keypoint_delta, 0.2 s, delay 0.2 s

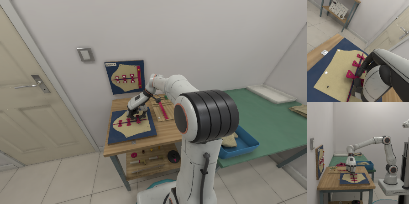R -107 518 500, 0 100 -1, -98 0 -19, 0, tips 25 52 153, 26 80 156, 9 64 89, -15 61 80, -31 60 72. Base. Head -14 37. Camera 553, 0 60 80, 100 0 0

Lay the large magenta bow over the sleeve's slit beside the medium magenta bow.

R499504503502500495502501495t501506498i501493496m500500500r500500500l501500500 B500500500
